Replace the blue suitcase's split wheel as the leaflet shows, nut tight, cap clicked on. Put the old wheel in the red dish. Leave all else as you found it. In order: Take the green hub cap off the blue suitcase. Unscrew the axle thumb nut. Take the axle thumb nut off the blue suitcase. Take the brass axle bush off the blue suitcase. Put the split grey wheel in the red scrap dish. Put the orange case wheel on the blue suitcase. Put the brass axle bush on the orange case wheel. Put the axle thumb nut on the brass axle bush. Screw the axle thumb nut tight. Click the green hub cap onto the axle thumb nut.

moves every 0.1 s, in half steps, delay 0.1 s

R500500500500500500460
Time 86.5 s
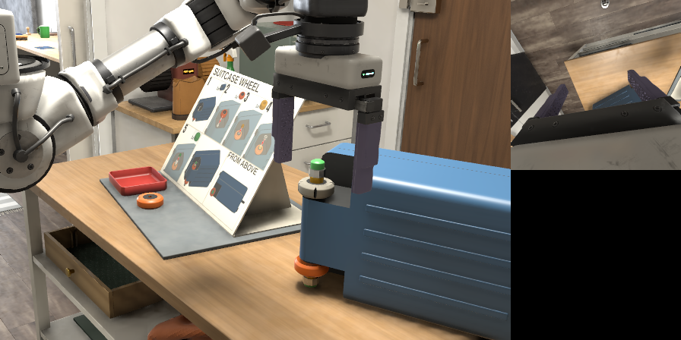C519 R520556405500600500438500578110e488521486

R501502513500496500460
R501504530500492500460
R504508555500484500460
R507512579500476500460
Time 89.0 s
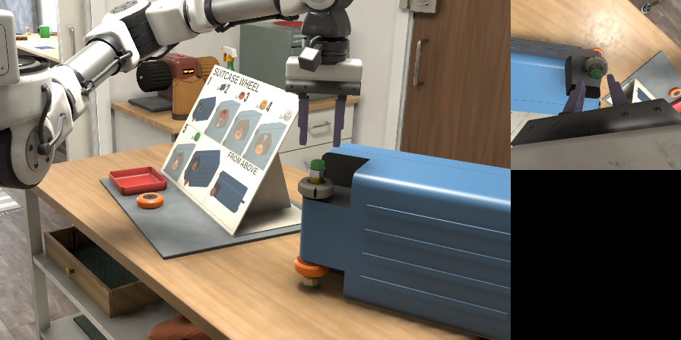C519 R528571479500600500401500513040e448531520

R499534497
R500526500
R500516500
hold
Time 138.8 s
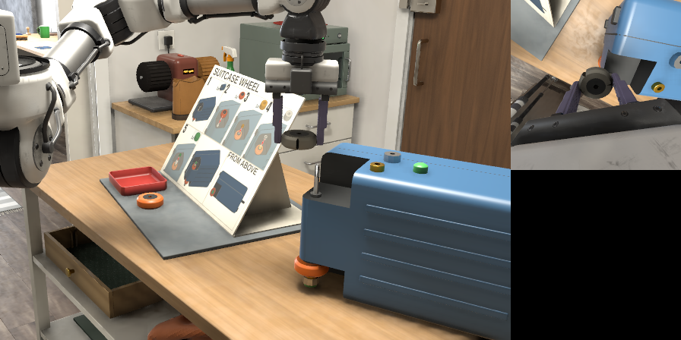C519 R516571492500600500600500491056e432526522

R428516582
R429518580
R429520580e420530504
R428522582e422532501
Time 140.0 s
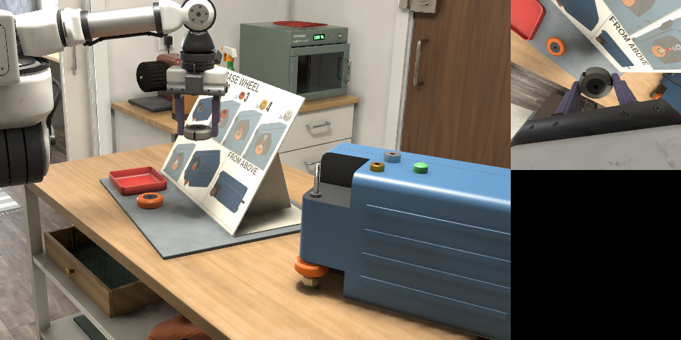C519 R471585546500600499600500490056e385539519

R429524580
R429522580
R429522580
R429524580
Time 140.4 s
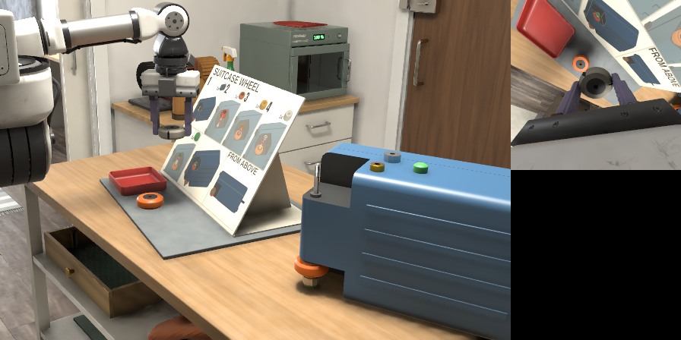C519 R456590564500600499600500490056e379543517

R430524578
R431522577
R436520573
R450518560
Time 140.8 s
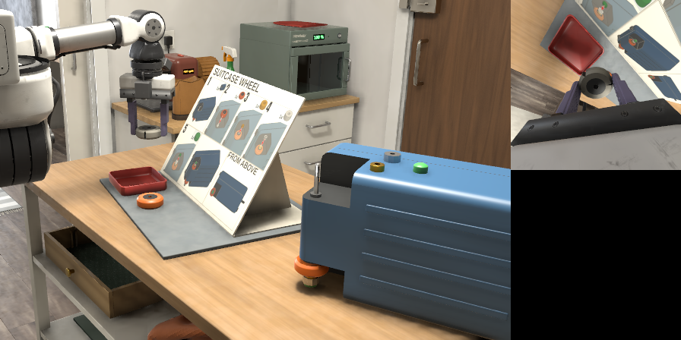C519 R441595581500600499600500491056e378547517

R463518545
R473518533
R481516521
R492510509502500501500
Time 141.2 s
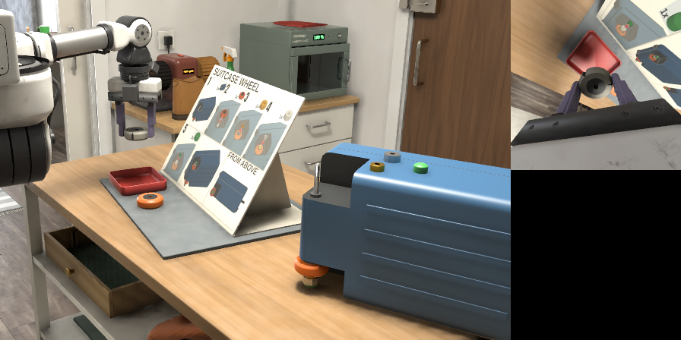C519 R434599589500600499600500490056e379549517

hold
R500498500
hold
R500506500
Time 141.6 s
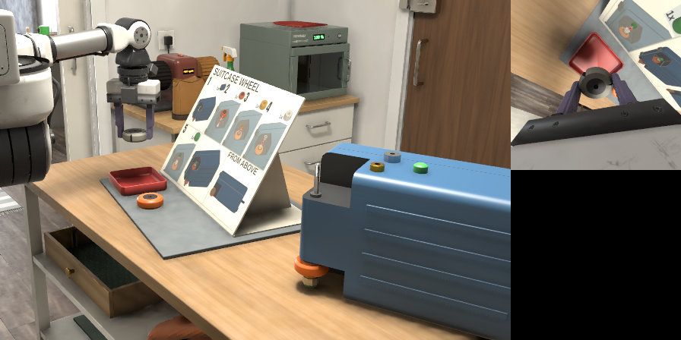C519 R434599589500600500600500490056e379549517

R502520501
R501540503
R501560503
R502568501
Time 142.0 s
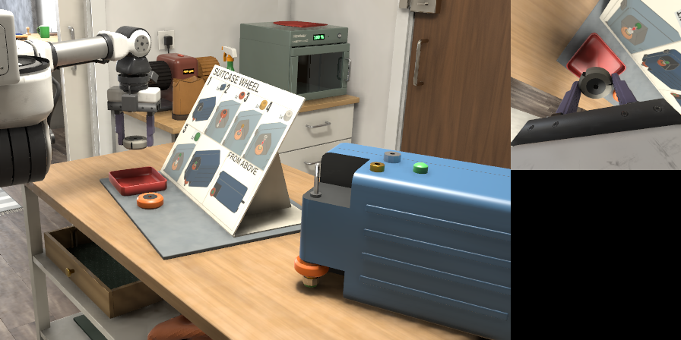C519 R434607590500600500600500490056e379553518

R502564501
R502552501501500498500
R499536502
R497524501
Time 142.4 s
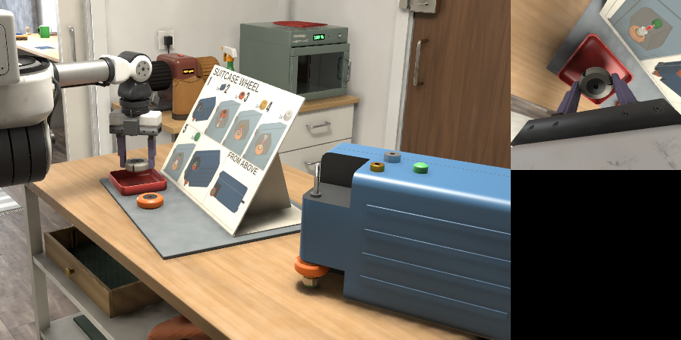C519 R434619590500600500600500490056e379559518

R500520500
R500520500
R500522500
R500522500
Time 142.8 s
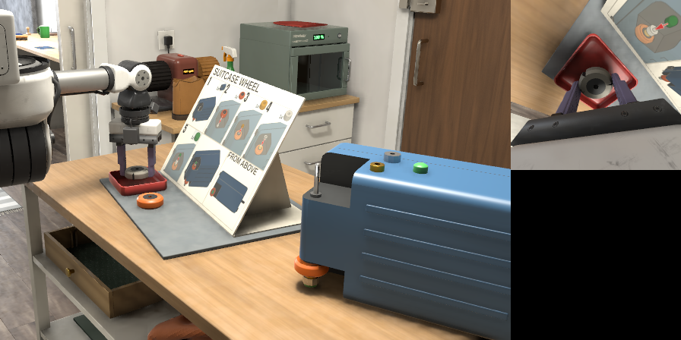C519 R434624590500600500600500491056e379561518

R500520500
R500514500
R500508500
hold
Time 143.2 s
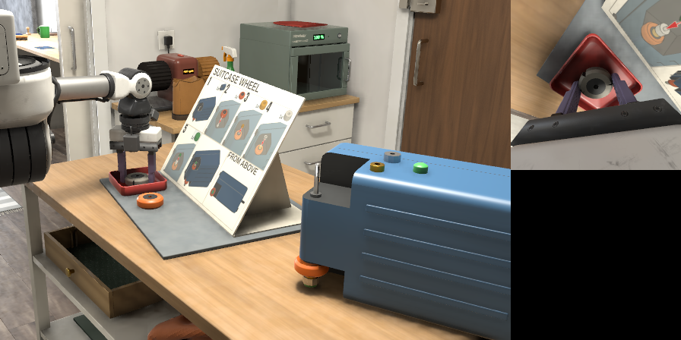C519 R434627590500600500600500491056e379562518

hold
R500502500500500500510
R500502500500500500509
hold
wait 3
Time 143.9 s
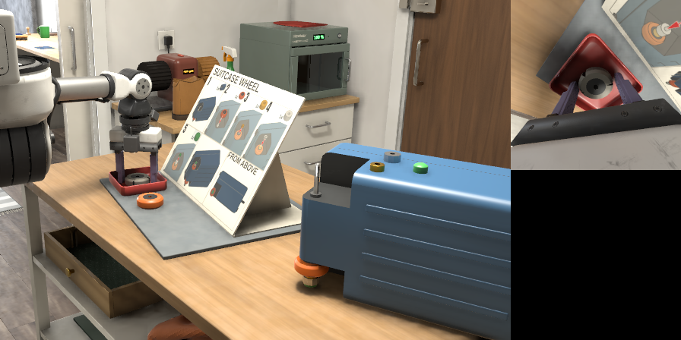C519 R434627590500600500600500491065e379563518

R500492500
R500478500
R501466498
R503464492e496488499
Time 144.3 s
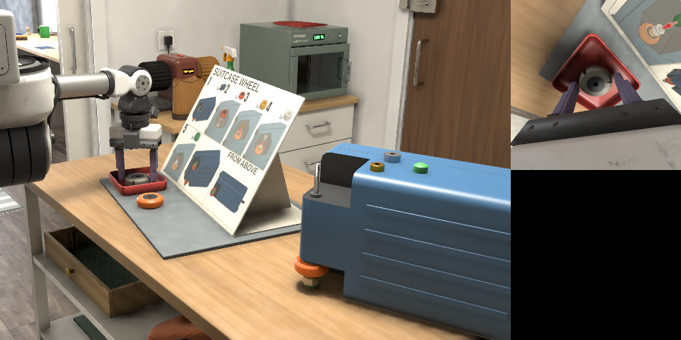C519 R434623590500600500600500491065e379560518

R510470478e489494495
R521480454
R530484434
R535490420
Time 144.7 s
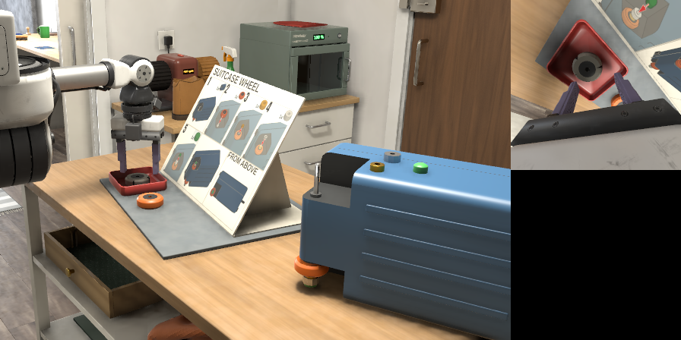C519 R438618580500600501600500491065e375559515

R537494416
R535498427
R528500441
R519506457
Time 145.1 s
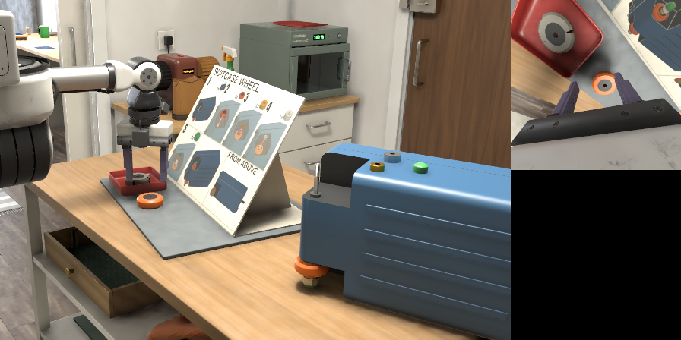C519 R445617564500600501600500490065e370558513

R511510473
R505506489
hold
hold
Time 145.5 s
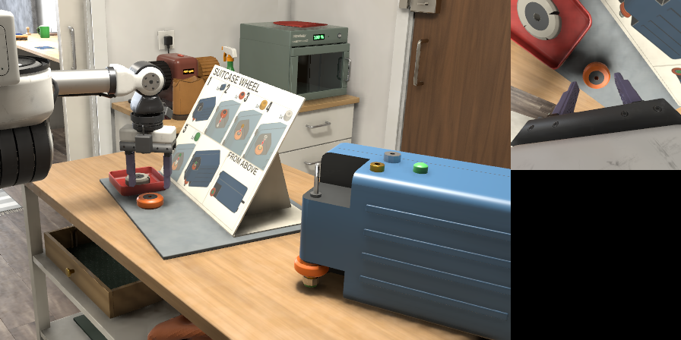C519 R447618561500600501600500491065e370558512

R501512498500500500505
R501526496
R501532496
R499532497
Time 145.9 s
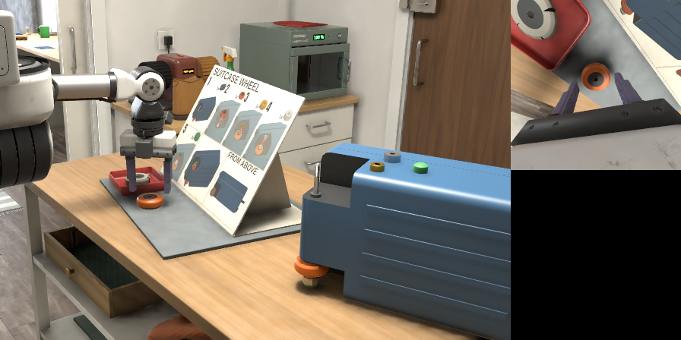C519 R447623560500600501600500491066e370560512

R500528500
R500522500
R500514500
hold
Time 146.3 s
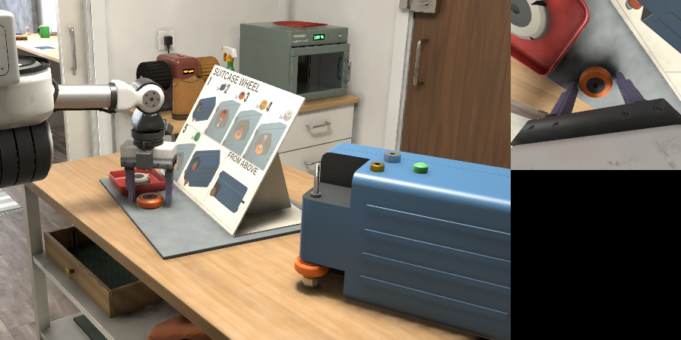C519 R447628560500600501600500491070e370563512

hold
hold
R500500500500500500460
R500500500500500500460
R500500500500500500460
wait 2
R500500500500500500460
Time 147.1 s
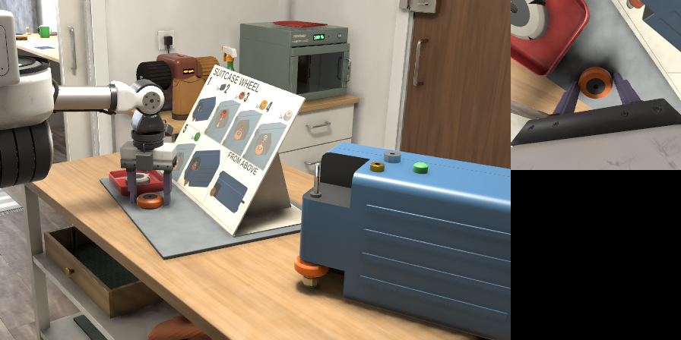C519 R447628560500600501600500491057e370563512

R500500500500500500490
R500500500500500500490
R500490500500500500490
R500470500
R503456495
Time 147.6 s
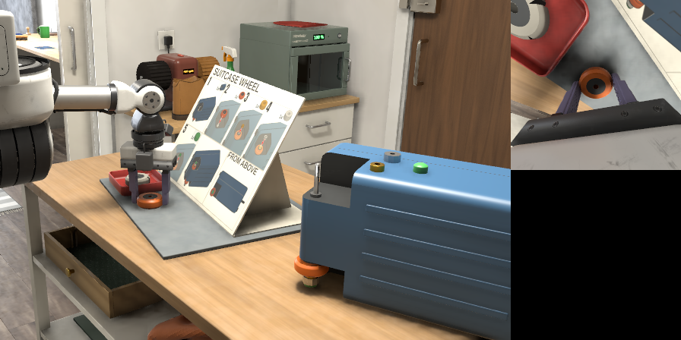C519 R447626560500600500600500491056e370561512

R513454487
R531454472
R551450453
R566448438e527478518
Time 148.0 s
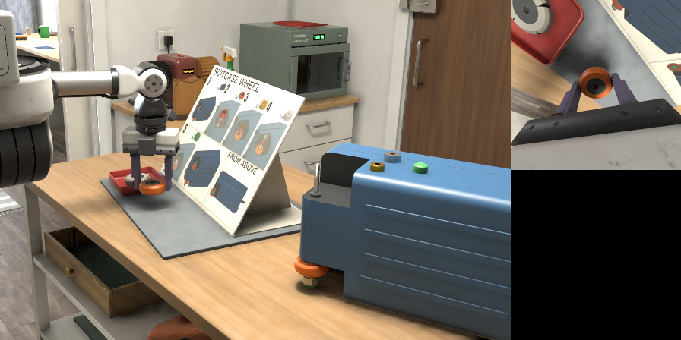C519 R451616556500600501600500491056e372556513

R569448433
R570448432
R570448432
R572448433
